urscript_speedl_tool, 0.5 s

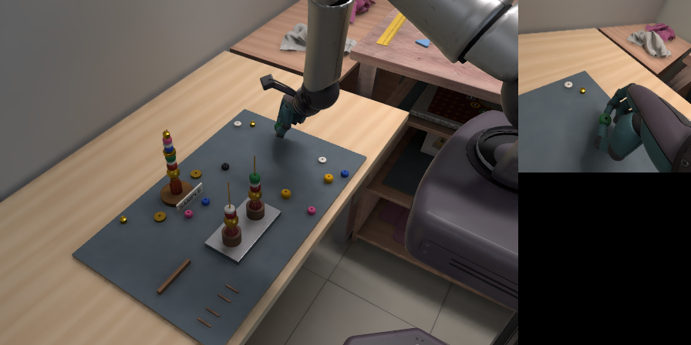R 43 696 897, -34 94 2, 7 0 100, 8, tips 18 30 106, 18 62 108, 6 43 67, -10 40 59, -21 40 54. Base. Camera 1512, 0 68 73, 100 1 0

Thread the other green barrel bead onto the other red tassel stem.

speedl(in_tool([0.066, -0.181, -0.122, 0.00, 0.00, 0.00]), a=5)
rq_move(255)
set_thumb([0.000, 0.000, 0.000])
set_index([0.000, 0.000, 0.000])
set_middle([0.000, 0.001, -0.008])
set_ring([0.000, 0.003, -0.005])
set_little([-0.001, 0.002, -0.004])
set_base([0.000, 0.000, 0.000])
